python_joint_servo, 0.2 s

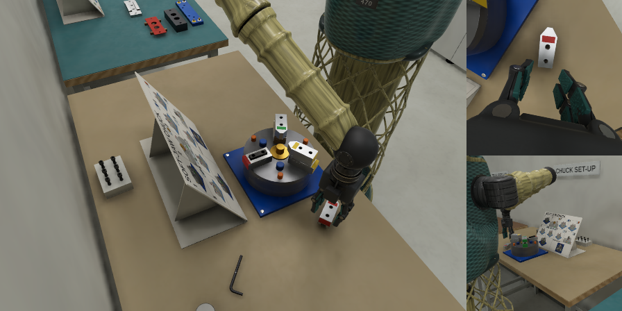R joints 98 4 59 91 99 60 -94, 683 184 93, 0 0 -100, 6 100 0, 50. Torso joints 804. Base. Camera 1197 246 832, -53 -37 -76, -58 81 1
arm.servo_j([1.715, 0.071, 1.038, 1.584, 1.726, 1.051, -1.644])
arm.gripper.move(0.050)
torso.move(0.804)
base.move(0.000, 0.000, 0.000)

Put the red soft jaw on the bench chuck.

arm.servo_j([1.700, 0.070, 1.039, 1.578, 1.713, 1.050, -1.791])
base.move(0.000, 0.000, 0.001)
